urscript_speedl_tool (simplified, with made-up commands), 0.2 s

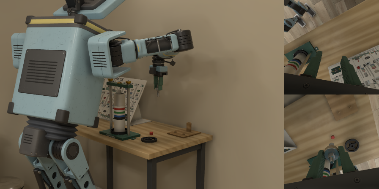R 88 310 2085, 0 100 1, 52 0 -86, 31. L -319 263 2211, 0 100 0, -4 0 100, 42. Base. Camera 570, 0 16 99, 100 0 0

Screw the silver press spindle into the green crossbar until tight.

right: speedl(in_tool([-0.186, -0.077, -0.118, 0.00, 0.01, -1.58]), a=5)
right: rq_move(254)
left: speedl(in_tool([0.000, 0.000, 0.000, 0.00, 0.00, 0.00]), a=5)
left: rq_move(157)
set_base([0.000, 0.000, 0.00])
